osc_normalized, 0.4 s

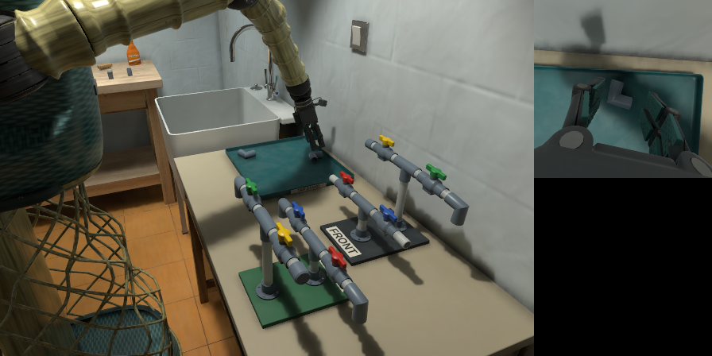R 895 144 86, 29 -8 -95, -23 -97 0, 67. Base. Camera 278 -1031 653, 30 82 -48, 94 -35 -2

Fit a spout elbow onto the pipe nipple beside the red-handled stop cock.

[0.002, 0.008, -0.265, 0.001, -0.001, 0.013, -0.19, 0.000, 0.000, 0.000]
